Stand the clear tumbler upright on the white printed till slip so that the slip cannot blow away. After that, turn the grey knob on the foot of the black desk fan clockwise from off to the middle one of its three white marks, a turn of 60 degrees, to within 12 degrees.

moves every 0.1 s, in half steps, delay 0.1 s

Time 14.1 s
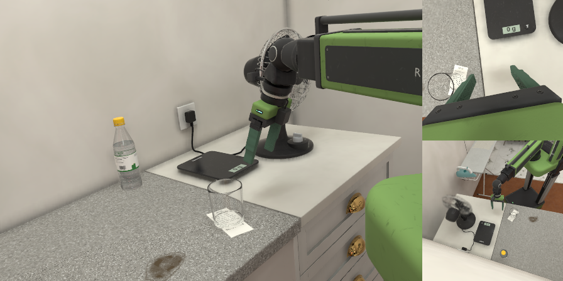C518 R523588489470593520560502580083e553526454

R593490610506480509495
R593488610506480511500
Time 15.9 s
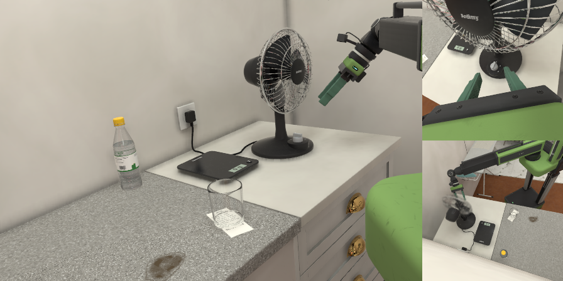C518 R577575553434573514521500598056e618526518

R500504500
R500514500e502516498
R500530500e502530498
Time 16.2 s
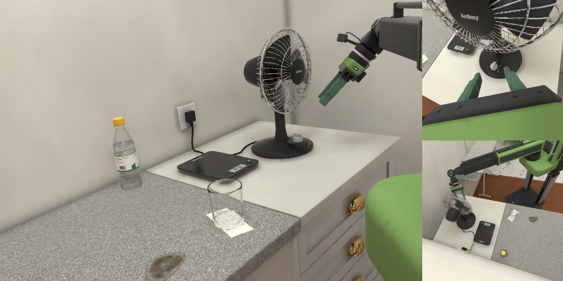C518 R577575553433573514522500598056e618526518

R500546500e500544498
R500564500e496554501
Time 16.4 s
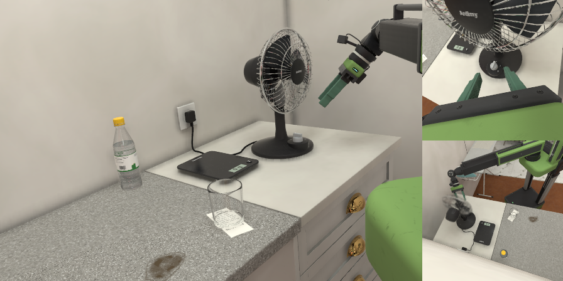C518 R577577553433573515522500598056e618530518

R500572500e492558502
R500572500e494560501
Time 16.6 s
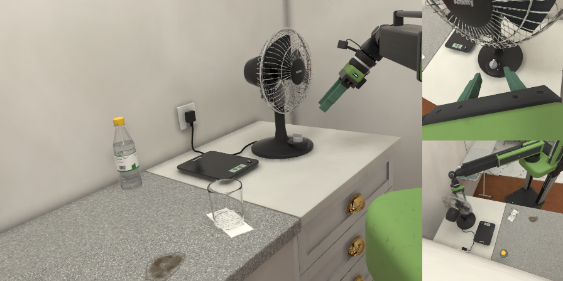C518 R577582553434574514522500598056e618534518

R500570502e496560501
R500568502e498560500
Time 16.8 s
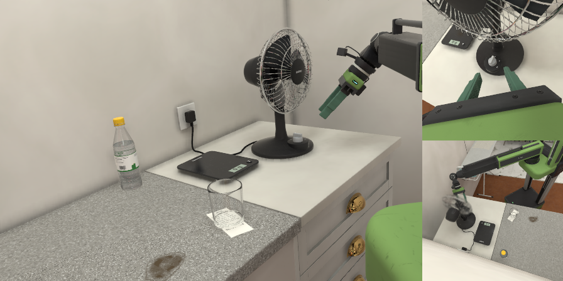C518 R577588553435574514522500598056e617539518

R500568500e498560500
R500566500e500560498
